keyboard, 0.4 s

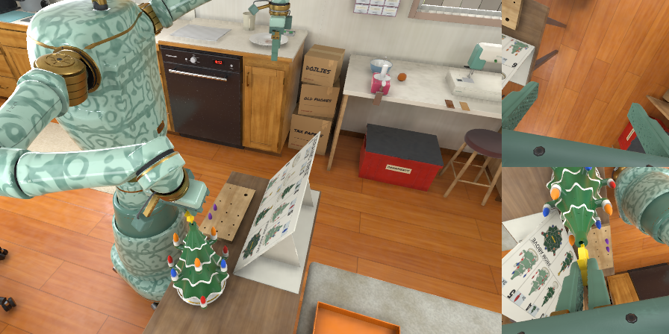R -123 515 456, 11 93 36, -95 0 30, 7. L 96 395 1090, 0 100 0, 15 0 99, 110. Base. Camera 824, 1 65 76, 100 -2 0

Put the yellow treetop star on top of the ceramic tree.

R> d1 f13 x1
